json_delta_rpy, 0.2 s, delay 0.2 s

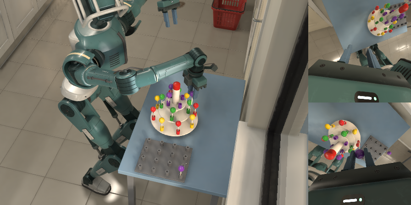R 529 -112 289, -1 0 -100, 79 -61 0, 26. L 295 259 353, 31 -29 -91, -42 -90 15, 44. Base. Camera 821 -1385 1577, -24 65 -72, 93 36 2

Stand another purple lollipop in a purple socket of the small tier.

{"right": {"position": {"x": -27.6, "y": 29.6, "z": -11.8}, "grip": 0.01}}
